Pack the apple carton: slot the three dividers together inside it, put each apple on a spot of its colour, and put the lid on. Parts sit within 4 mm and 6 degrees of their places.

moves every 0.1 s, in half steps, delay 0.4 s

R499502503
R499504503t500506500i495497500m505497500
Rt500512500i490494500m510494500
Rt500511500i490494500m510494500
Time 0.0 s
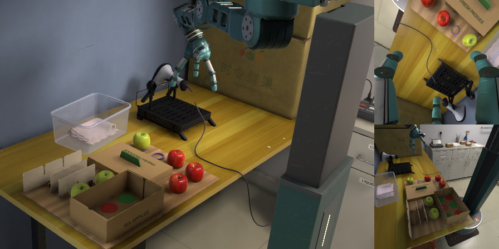C526 R520673697500600500417500556148t500416653i573542653m427542653e526596648

Rt500509500i491495500m509495500
Rt500506500i491495500m509495500
Rt500505500i491495500m509495500
Rt500505500i491495500m509495500
Rt500507500i491495500m509495500
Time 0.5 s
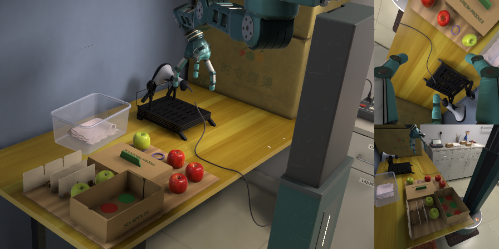C526 R520673697500600500417500556126t500428653i562536653m438536653e527597648

R498504501t500508500i491495500m509495500
R499506503t500508500i490494500m510494500
Rt500508500i490494500m510494500
Rt500508500i490494500m510494500
Rt500508500i490494500m510494500
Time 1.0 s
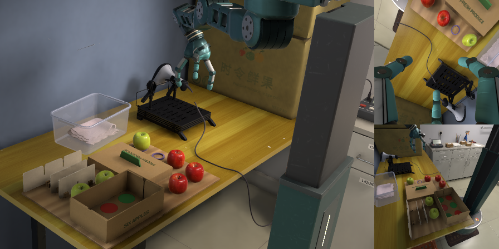C526 R519673697500600500417500556102t500437653i550529653m450529653e527597648

Rt500508500i489494500m511494500
R498504501t500511500i489494500m511494500
R492506502499496503500t500512500i489493500m511493500
R477512498498490505500t500513500i489494500m511494500
R453518497498478510500t500513499i494497499m506497499
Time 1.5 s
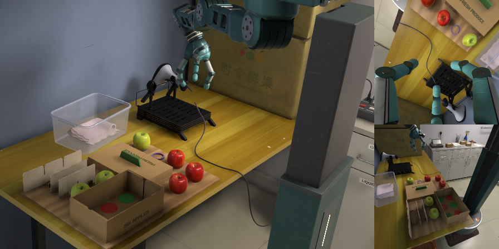C526 R519673697500600500417500556068t500451653i534519653m466519653e527598648

R427526493499466516500t500513499i495497499m505497499
R405534486498454521500t500504499
R384540476498442526500t500506497i488493495m512493495e459532469
R369544464497432529500t500501500i499500500m501500500e453544461
R360544451498422530500t500503501e452548455
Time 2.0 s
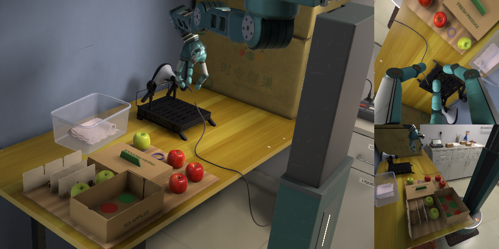C526 R511676696493600499410494544036t500470652i521512652m479512652e523602646

R355546433499412530500t500501502e450558447
R357546418502402530500t500503501
R360546403503396528500t500506498i493496497m508496497
R370544391507392526500t500514494i482490491m518490491
R383542382510390524500t500501500i502501501m498501501
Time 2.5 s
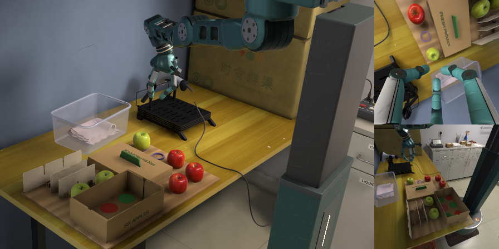C526 R477686684474595485406471483028t500475652i518510652m482511652e511614636

R400542380515390520500
R415538382518394518500
R429534388522398516500
R441532393526402516500
R449524405528412515500
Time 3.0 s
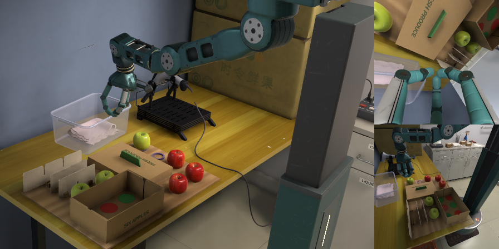C526 R448696659477591467458460419012t500483650i511506649m489506649e503628621

R458520414527422513500
R464514426526432511500
R472512438523442510500
R478508453521454510500
R483504464515466508500
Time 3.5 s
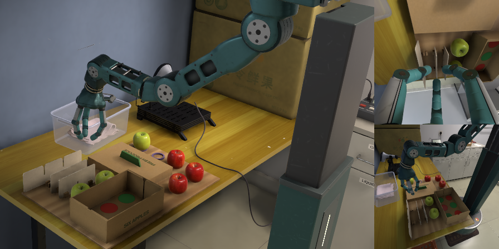C526 R431703629493597476547482413028t500478652i519511653m481511653e502646597

R488502477509478504500
R495504489504490503500
R496504497501496502500
hold
R501502502
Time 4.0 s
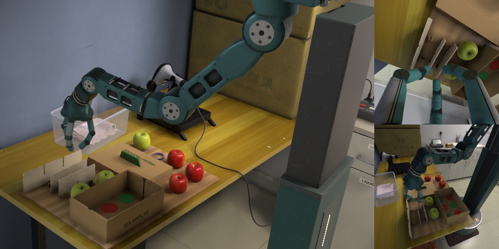C526 R426704617493599490577499436028t500478652i519511653m481511653e505652588

hold
hold
R497502499 B500500499
B500500498
R497502499 B500500497
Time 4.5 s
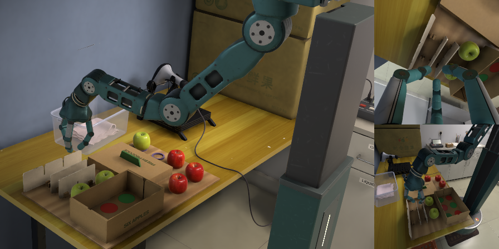C526 R426704617492599491578500437028t500478652i519511653m481511653e506652588

R499504498 B500500495
R497504495 B501500494
R496504493500498500500 B501500493
R495502491 B501500493
R495502489500496500500 B500500491
R494502485 B500500490
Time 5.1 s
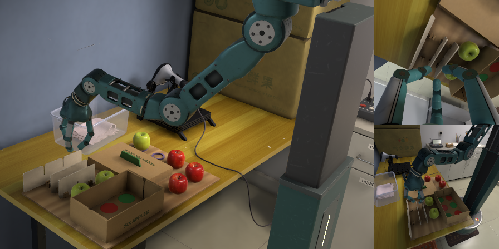C526 R426704618492599491577500436028t500478652i519511653m481511653e506652588

R494504483500496500500 B501500489
R493504481500496500500 B501500488
R490504480500496500500 B501500487
R487504480499496498500 B501500486
R487504475499494498500 B501500485
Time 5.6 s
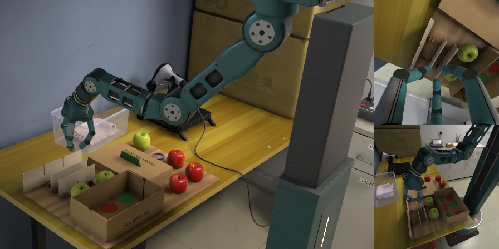C526 R427704619492599491577500436028t500478652i519511653m481511653e506652589

R488504472500494500500 B501500483
R489504470500494500500 B501500483
R488502468500494500500 B501500482
R486502464500494500500 B501500482
R485502463500494500500 B501500481
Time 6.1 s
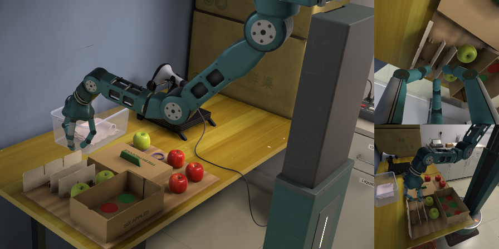C526 R427704620493599491576500435028t500478652i519511653m481511653e506652590

R484504461500494500500 B501500480
R484504461500492500500 B501500479
R483502459498492501500 B501500479
R484502456498492501500 B501500478
R483502455500492500500 B501500477
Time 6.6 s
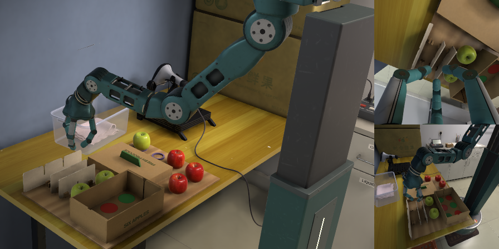C526 R428704621492599491576500435028t500478652i519511653m481511653e507652591

R482504453500490500500 B501500476
R481502454500490500500 B501500476
R480502452500490500500 B502500476
R481502449500490500500 B502500475
R481504449500490500500 B502500475
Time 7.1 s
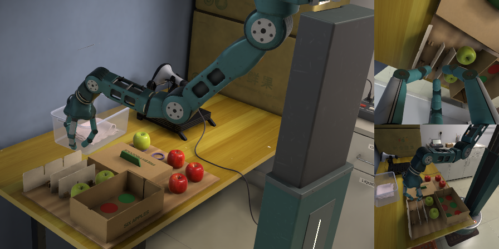C526 R428704622492599491575500434028t500478652i519511653m481511653e507653592

R481504449500490500500 B501500474
R480502447500490500500 B501500474
R479502446500490500500 B501500474
R479502446500490500500 B502500474
R479504446498490501500 B502500474
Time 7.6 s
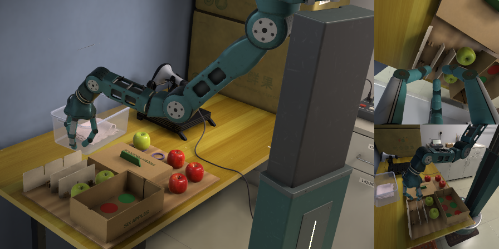C526 R428704623492599491575500434028t500478652i519511653m481511653e508652593

R477504447498490501500 B502500473
R479504446500490500500 B501500473
R479500446500490500500 B501500473
R480502443500490500500 B502500473
R478502444500488500500 B502500473
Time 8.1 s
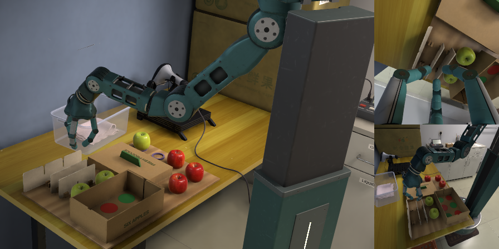C526 R428704623492599491575500434028t500478652i519511653m481511653e508652595

R476504445500488500500 B502500474
R476502445500490500500 B501500474
R478502444500490500500 B502500474
R481502445500490500500 B501500474
R481502445498490501500 B502500474
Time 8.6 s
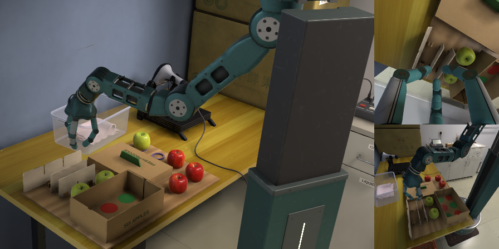C526 R428704623492599491575500434028t500478652i519511653m481511653e509652595

R480504447498490501500 B501500475
R480504447500488500500 B502500475
R478504448499490498500 B501500476
R480502447500490500500 B502500476
R480502447500490500500 B501500477
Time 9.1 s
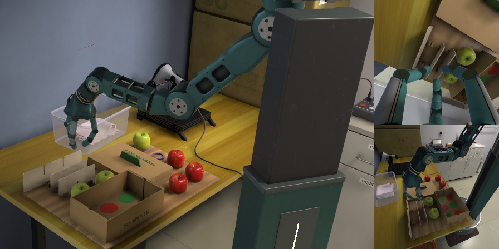C526 R428704622492599491575500434028t500478652i519511653m481511653e509651596

R481502449500490500500 B501500478
R480502452498490501500 B501500478
R481502454498492501500 B502500479
R482504455500492500500 B501500479
R483502457500492500500 B501500480
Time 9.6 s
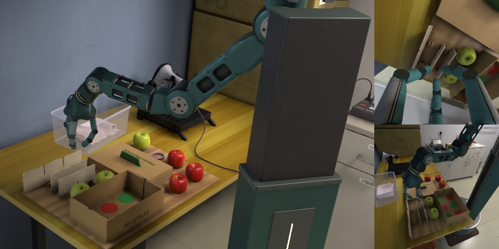C526 R428705622492599491575500434028t500478652i519511653m481511653e509650597

R484504456500492500500 B501500481
R485502458500492500500 B501500482
R483502459500492500500 B501500483
R483502464500492500500 B501500483
R486502464500492500500 B501500484
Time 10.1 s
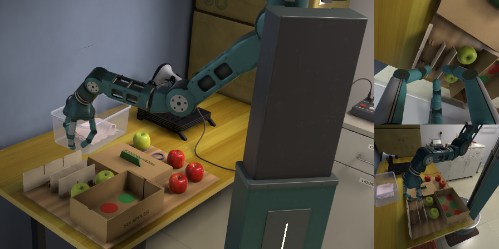C526 R427704621492599491575500434028t500478652i519511653m481511653e509649597

R487504466500494500500 B501500485
R487502466500494500500 B501500487
R486502469500494500500 B501500488
R488502472500494500500 B501500489
R491504473500494500500 B501500489
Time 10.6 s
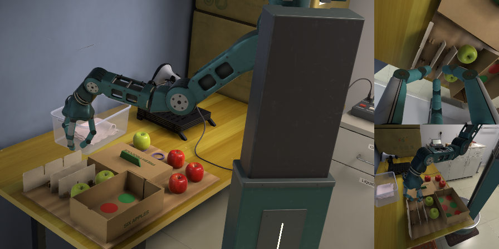C526 R427704620492599491576500435028t500478652i519511653m481511653e509648597

R490504476 B500500490
R492504480498496501500 B500500492
R492502480498496501500 B500500493
R493502481500496500500 B501500494
R493502486 B500500495
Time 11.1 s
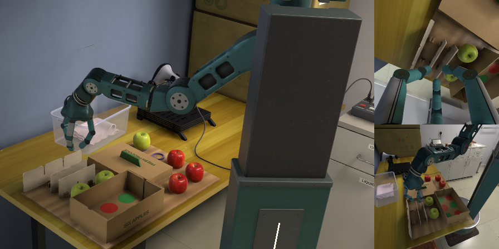C526 R427704619492599491577500436028t500478652i519511653m481511653e509647597

R494502488500498500500 B500500496
R495502489
R495502491500498500500 B501500498
R499502498
R502502504 B500500501
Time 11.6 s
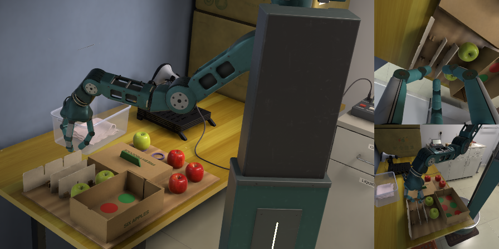C526 R426704618492599491577500436028t500478652i519511653m481511653e508647597

B500500504
B501500506
R501504502 B502500508
R503504505500502500500 B502500509
R505504511500504500500 B502500511
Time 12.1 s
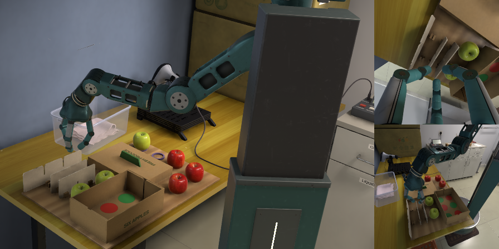C526 R426704617492599491577500437028t500478652i519511653m481511653e509647597

R506502512500504500500 B502500513
R507502514500504500500 B503500514
R508502516500504500500 B503500516
R511504521500506500500 B504500517
R510504524499506498500 B504500519
